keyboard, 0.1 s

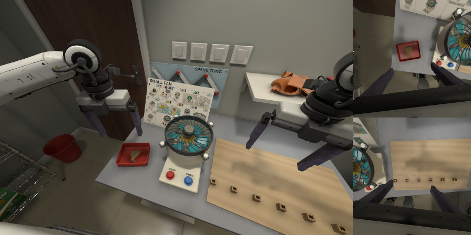R 299 327 191, 0 100 1, 86 1 -51, 128. L -206 336 287, 0 100 0, 100 0 0, 128. Base. Head 10 42. Camera 586, 0 67 74, 100 0 0

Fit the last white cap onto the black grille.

L> a7 r2 q3
